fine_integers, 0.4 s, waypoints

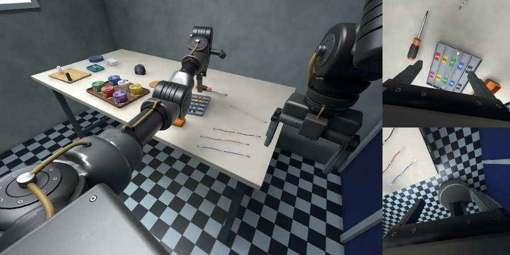R 455 40 204, 0 0 -100, 0 -100 0, 110. L 739 508 132, 20 11 -97, -86 -45 -23, 110. Camera 116 55 484, 59 49 -64, 64 -77 0
45550,3992,20388,31399,0,-3,11000,73942,50782,13214,-25077,15213,-1713,11000

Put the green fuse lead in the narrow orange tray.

45541,3961,20406,31405,-1,7,11000,73540,49934,12927,-24979,16810,-1388,11000
